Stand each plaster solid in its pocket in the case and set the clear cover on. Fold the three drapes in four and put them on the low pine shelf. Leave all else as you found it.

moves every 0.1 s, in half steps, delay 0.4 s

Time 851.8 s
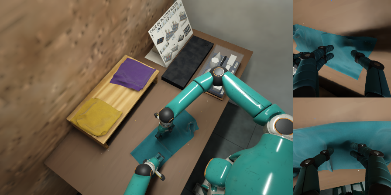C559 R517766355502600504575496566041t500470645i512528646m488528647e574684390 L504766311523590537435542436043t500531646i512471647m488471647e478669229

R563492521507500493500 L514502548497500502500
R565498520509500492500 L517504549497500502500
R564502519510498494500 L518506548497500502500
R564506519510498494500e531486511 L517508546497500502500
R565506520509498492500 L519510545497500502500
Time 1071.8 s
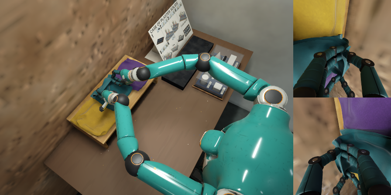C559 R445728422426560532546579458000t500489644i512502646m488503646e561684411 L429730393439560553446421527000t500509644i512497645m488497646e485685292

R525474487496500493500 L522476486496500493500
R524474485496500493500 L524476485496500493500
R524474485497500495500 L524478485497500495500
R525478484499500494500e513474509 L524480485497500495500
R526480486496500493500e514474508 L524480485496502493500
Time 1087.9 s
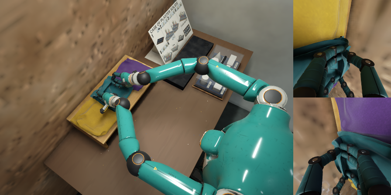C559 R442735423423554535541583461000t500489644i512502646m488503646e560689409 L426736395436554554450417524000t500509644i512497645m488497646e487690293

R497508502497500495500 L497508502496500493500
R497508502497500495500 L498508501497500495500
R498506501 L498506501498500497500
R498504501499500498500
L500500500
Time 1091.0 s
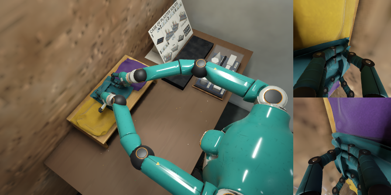C559 R441738424428563530548576456000t500489644i512505645m488506645e557689405 L425739395441563551443423529000t500509643i512495645m488495645e489690298

R500492500 L500492500
R500486500 L500486500
R500484500 L500484500
R500484500 L500484500
R499484498 L500484500499500498500
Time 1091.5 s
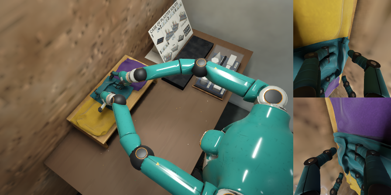C559 R441737424428563530548576456027t500478646i512521647m488521647e557688405 L425738395441563551443423529026t500523646i512479647m488479647e489689298

R499482498 L500482500
R500480500 L500482500
R500480500 L500480500
R500478500 L500476500
R500478500 L500476500
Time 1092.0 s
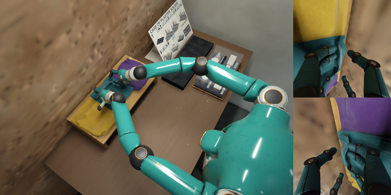C559 R441732424428563530548576456027t500478646i512521647m488521646e557686406 L425733396442563551442424529026t500522645i512479647m488479647e489687297

R501476502 L500478500
R501478502 L502480499
R505476497 L505476497
R511476491 L510474494
R519476488e516474518 L519474488e488476477
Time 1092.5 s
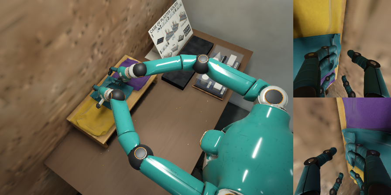C559 R441727424428563530548576456027t500478646i512521647m488521646e557683407 L425727395442563551442424529026t500522645i512479647m488479647e488684297

R525480487 L525482484e485476472
R527486483 L527488483
R525494484 L524492485
R515496490 L514496492
hold
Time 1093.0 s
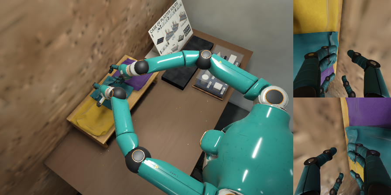C559 R444720422428563530548576456027t500478646i512521647m488521646e560678409 L428721393442563551442424529026t500522645i512479647m488479647e486680293

L500500500
hold
hold
hold
R493502500t500505500i500495500m500495500 L495502503501500502500t500495500i500505500m500505500
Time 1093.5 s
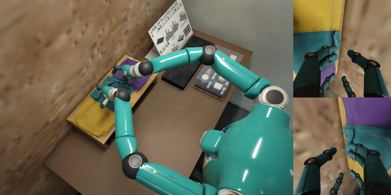C559 R449718420428563530548576456027t500478646i512521647m488521646e564675413 L433720391442564551442424529026t500522645i512479647m488479647e484677288

R486504500499498503500 L489506509504502502500
R476508499500498504500t500505500i500495500 L482510513505502504500t500495500i500505500m500505500
R469508500500498507500t500505500i500495500m500495500 L477508517507502503500t500495500i500505500m500505500
R468508499501498509500t500505500i500495500m500495500 L478510518507502503500t500495500i500505500m500505500
R469510500501500509500t500505500i500495500m500495500 L478510518508500505500t500495500i500505500m500505500
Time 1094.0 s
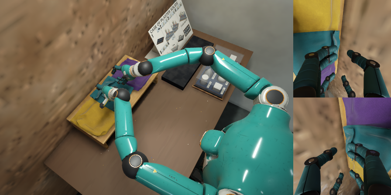C559 R448719419428563530548576456022t500480646i512519647m488519646e563676413 L432720392442563551443423529022t500520645i512481647m488481647e484677289

R468510499500500507500t500505500i500494500m500495500 L478510518508500505500t500495500i500505500m500505500
R468510499500498507500t500505500i500494500m500495500 L476510518508502505500t500495500i500505500m500505500
R469514500501498506500t500505500i500494500m500495500 L477514517507502503500t500495500i500506500m500506500
R474520504501500506500t500505500i500495500m500495500 L480520513505500504500t500495500i500506500m500506500
R477524505t500501500i500499500m500499500 L480524510t500497499i500503499m500503499
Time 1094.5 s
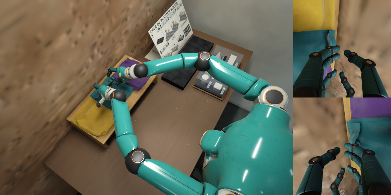C559 R439721419424558529543579457008t500487646i512512647m488512647e559680408 L426722396440557556446420525007t500512645i512488647m488488647e486681293

R483526506t500507497i500494498m500495498 L484526508501500502500t500489495i500509496m500509496
R486522504501500502500t500515492i500488494m500488495 L487520506501500502500t500481489i500515492m500515492
R490516504t500522487i500482490m500482491 L490514504501500502500t500480489i500516492m500516492
R494508501501500502500i500484491m500485492 Lt500488493i500510495m500510495
R498502501t500512494i500490495m500491496 Lt500495498i500505498m500505498
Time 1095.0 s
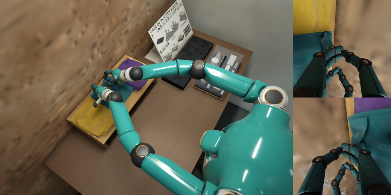C559 R432726420421554529540581458000t500493646i512506647m488507647e553685400 L420727400439553559448417522000t500506645i512495647m488495647e490686299

Rt500504497i500495498m500497498 Lt500502501i500499501m500499501
Rt500498501i500501501m500502501 L500502500
Rt500498500
R500502500t500499500 L500502500
R500504500 L500504500
R500508500 L500508500
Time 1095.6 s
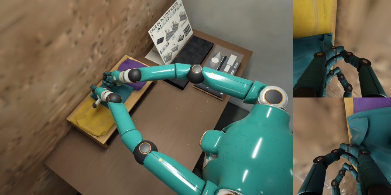C559 R430729421420553529539582459000t500498643i512503645m488503645e550688396 L419729401439553559449417521000t500503644i512497646m488497646e492689302

R500510500 L500510500
R500512500 L500510500
R499512498 L500510500
R499510498t500504498i500496498m500497498 L500510500
R500510500t500513493i500489494m500490495 L500510500
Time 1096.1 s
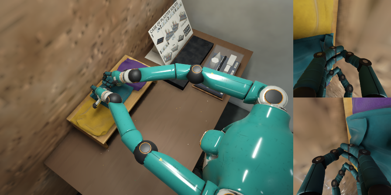C559 R430730421420553529539582458000t500496644i512504646m488504646e550689396 L419731401439553559449417521000t500504645i512496646m488496646e493690303

R501510502t500521487i500483490m500484491 L498510501
R500510500m500484492 L498510501t500499499i500501499m500501499
R500510500t500519489i500484491 L500510500t500490495i500508496m500508496
R500510500i500484492 L499512498t500482489i500515492m500515492
R500510500 L500512500t500478487i500518491m500518491
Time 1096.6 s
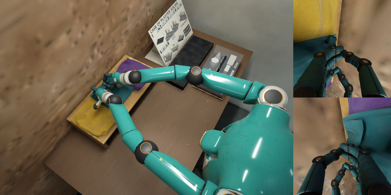C559 R430733421420553529539582459000t500497643i512503646m488503645e550691395 L419733401439553559449417521000t500504645i512496646m488496646e493691303

R500510500 L500510500i500517491
R500512500 L500510500t500481488m500516491
R500512500 L500510500
R500510500 L500510500
R500510500 L500510500
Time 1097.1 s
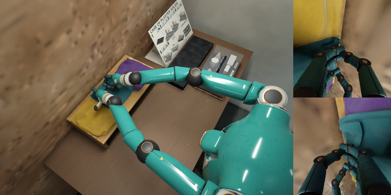C559 R430736421420553529539582459000t500500642i512501645m488502645e550692394 L418736401439553559449417521000t500501643i512498645m488498645e495693304

R500510500 L500512500
R500510500 L500512500
R500510500498502501500 L500510500
R498512501 L500510500
R498510501 L500508500
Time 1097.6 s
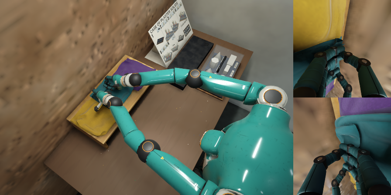C559 R430739421420553529539582459000t500500642i512501645m488502645e550694393 L418739401439553559449417521000t500500643i512499645m488499645e495694305

R500510500 L498508501
R499500503 L498500501
hold
R498500501 L498500501
hold
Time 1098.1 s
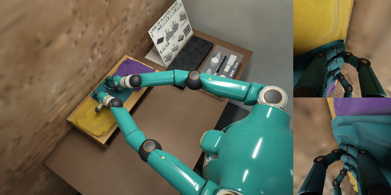C559 R430740421420553529539582458000t500500643i512500645m488502645e549695392 L419741401439552559449417521000t500501643i512499645m488499645e497696306

hold
hold
hold
hold
hold
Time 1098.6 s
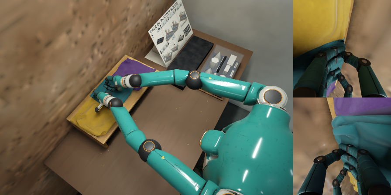C559 R430740421420553529539582458000t500500643i512500645m488502645e549695392 L419741401439553559449417521000t500501643i512500645m488499645e496696306

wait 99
R500494500 L499492503
R500484500 L501484502502498499500
R499472503503498501500m500485492 L500472500
R501464502 L499464498
R503462498 L504460500
R506464499 L506462499
R510464496 L508464497499500498500
R512464497499500498500t500514491i500488493m500488494 L511466495t500488493i500509495m500510495
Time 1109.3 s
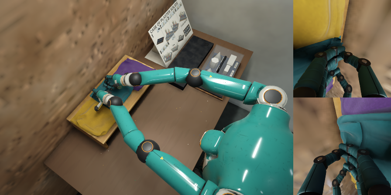C559 R430736421420552529539582459000t500500643i512500645m488502645e550693394 L418737401438552559449417520000t500501643i512500645m488499645e495694305

R516466499t500509495i500493496m500493497 L514468492499500498500t500493496i500505497m500506497
R520470502498500497500t500503498i500497499m500498499 L513472487498500497500t500498499i500502499m500502499
R526476507t500497501i500502501m500502501 L511476484t500502500i500499500m500499500
R531482511498498497500t500497501m500502501 L509482480498502497500t500502500i500499500m500499500
R533488515t500498500 L508488479i500499500m500499500
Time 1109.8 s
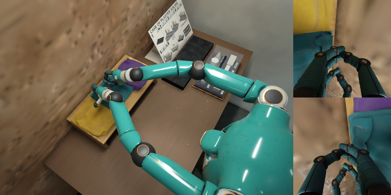C559 R433726420420553529539582459000t500500643i512501645m488502645e553687400 L421727400439553559448417521000t500501643i512499645m488498645e491687300

R534488517498500497500i500501500m500501500 L510488478498500497500t500501500
R534492517 L508490476498500497500
R533490515498500497500t500499500 L508490476
R533490515 L508490476498502497500
R534488517499498498500t500498500 L510490475
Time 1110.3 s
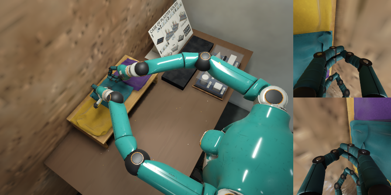C559 R441720423422555528542580457000t500497643i512503646m488504646e560682409 L424721395440556558446419522000t500504643i512497646m488496646e486682292

R534490517498498497500i500502500 L510490475498500497500i500499500
R533490515e527482521 L510492478
R526492512499500498500 L505490482499500498500t500501500
R517494508499500498500i500502501 L504494488
R509500504 L503498493499500498500
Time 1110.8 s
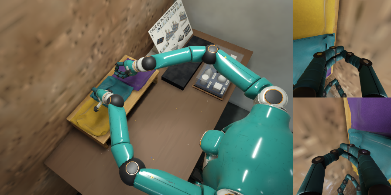C559 R450717427423558527544579456000t500496643i512503646m488504646e568679418 L426718388442558557444421524000t500504643i512497646m488496646e482679283

R504498502 Li500499501
hold
hold
R508496497501500497500t500499501 L504496491t500502501i500498501m500499501
R518492496t500487504i500513503m500513503 L510492482497500499500t500514504i500486504m500486504
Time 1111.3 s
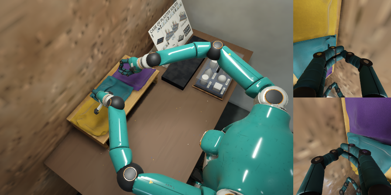C559 R455715429424559526545578456000t500495643i512504646m488505646e574676422 L428716384443559557443422524000t500504643i512497645m488496646e480678279

R531486493501502497500t500463505i500534504m500533504 L517486471496500500500t500533506i500468505m500465505
R540484492502502496500t500451502i500546502m500548501 L524482464496500500500t500551501i500449500m500452501
R542480488502502496500t500463500m500537500 L524480459496498500500
R542480488501502494500t500476497i500527497m500526497 L523482457496498500500t500526496i500473496m500474496
R541482491501502494500i500514497 L522482460496498500500e496476463
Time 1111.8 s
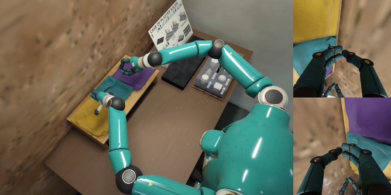C559 R458714429425560527546577456005t500488645i512510648m488511647e575675423 L429715382443560556443422525005t500512646i512489648m488489648e480677277

R541484491501502494500 L522484460494500499500e498474463
R544486491t500498499 L524486459494500499500t500501500
R546486490501500497500t500501500i500500499 L526486458
R547496492500500496500t500501500e535482511 L525494456496500498500i500501500
R547496492500500496500 L525496456
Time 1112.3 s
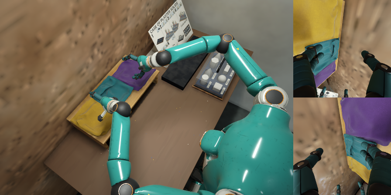C559 R470709426428563530548576456099t500441646i512557648m488557647e583670427 L436710370442562553443423528099t500559645i512442647m488443647e478672266

R548496494 L525496456498500497500
R550498493498500497500 L525500456
R550498493 L526500458
R548500494498500497500 L526500458498500497500
R548500494 L526498458
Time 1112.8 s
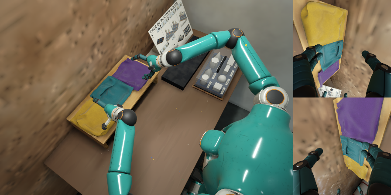C559 R483706423430564530550575456099t500441645i512557647m488558647e593665430 L443707358443564551442424530101t500560645i512442647m488442647e478668254

R547498492499498498500 L525498456
R547498492498498497500 L526500455496500498500e511486460
R548498494 L526500455e512484462
R548498494499500498500 L526498458499500498500e512488459
R548502494498500497500 L526500458498500497500
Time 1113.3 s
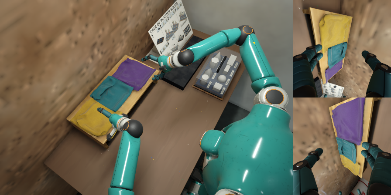C559 R496706421431566529551573455099t500441645i512557647m488558647e604664433 L450707346444566550440426531101t500560645i512442647m488442647e479666243

R550498493 L525498456
R550498493498500497500e543486497 L525500456498500497500
R547498492e542484495 L525500456
R545498493501500497500 L526498458
R539502494500500496500 L521500466499500498500
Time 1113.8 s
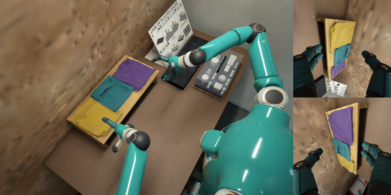C559 R510705419432568528553571454099t500441645i512557647m488558647e616662434 L457707334445568549439428532101t500560645i512442647m488442647e483663232

R527502497 L513502475
R513500499 L505500490
hold
L500500500
hold
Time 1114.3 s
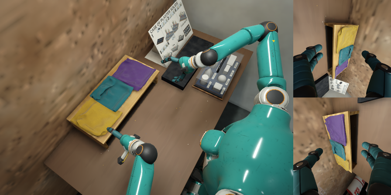C559 R522705417434570527555570454099t500441645i512557647m488558647e627659433 L463706323446569548438429533101t500560645i512442647m488442647e488661221

hold
hold
hold
hold
hold
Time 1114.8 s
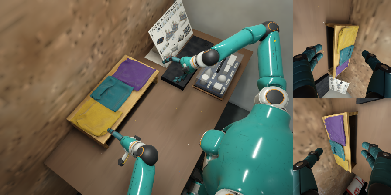C559 R523705417434570527555570454099t500441645i512557647m488558647e629659433 L464706322447569548437429533101t500560645i512442647m488442647e488661219

hold
hold
hold
hold
hold
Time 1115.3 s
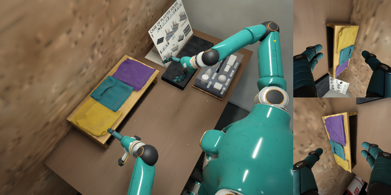C559 R523705417434570527555570454099t500441645i512557647m488558647e629659433 L464706322447569548437429533101t500560645i512442647m488442647e488661219

done
